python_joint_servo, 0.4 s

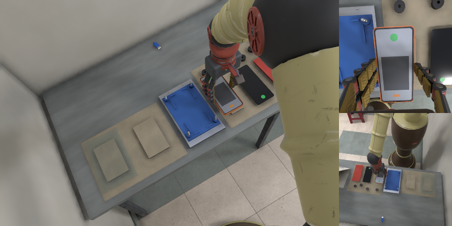R joints 48 31 28 85 0 36 -20, 440 -448 90, 0 1 -100, -47 -88 0, 73. Torso joints 330. Base. Camera 236 -28 900, 33 -29 -90, -82 -55 -13
arm.servo_j([0.832, 0.545, 0.484, 1.491, 0.004, 0.623, -0.344])
arm.gripper.move(0.073)
torso.move(0.330)
base.move(0.000, 0.000, 0.000)

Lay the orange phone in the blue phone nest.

arm.servo_j([0.712, 0.523, 0.496, 1.515, -0.003, 0.611, -0.227])
arm.gripper.move(0.065)
